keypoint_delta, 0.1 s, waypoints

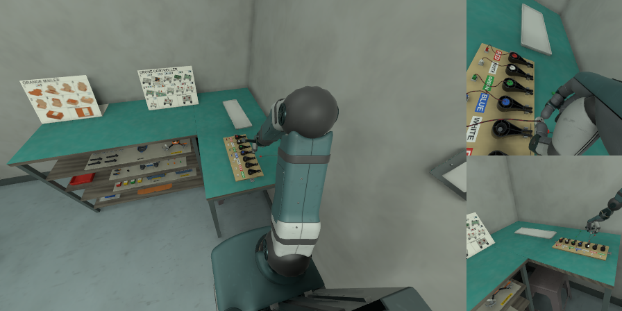R 114 644 599, -17 99 -1, 23 5 97, 2, tips 17 34 107, 19 57 108, 7 44 66. Base. Head -14 49. Camera 746, 0 75 66, 100 0 0

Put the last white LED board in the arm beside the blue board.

R474516503502500505500499496t500503498i501496498m500500500 B500500500 E498500
